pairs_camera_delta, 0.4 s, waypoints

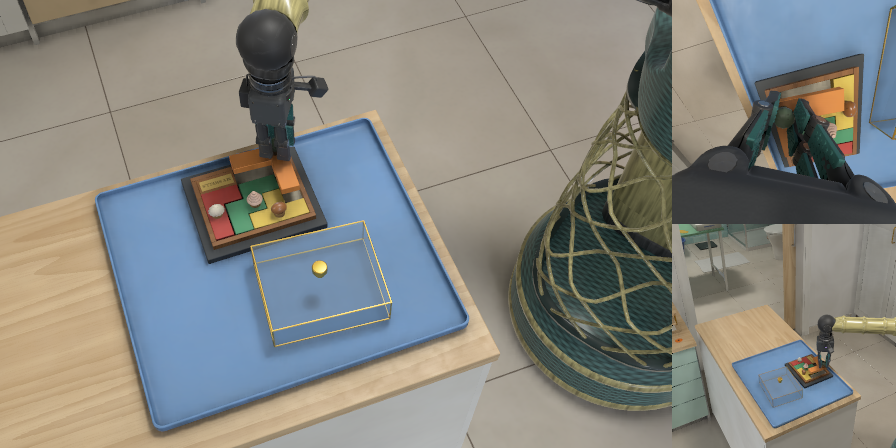R -98 -135 1427, 1 56 83, -19 82 -55, 22. Camera 2034, 0 -55 -84

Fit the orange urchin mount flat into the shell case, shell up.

position x=+1 y=+7 z=+14 rotation rx=+0.3 ry=-0.3 rz=-0.2 grip=-22
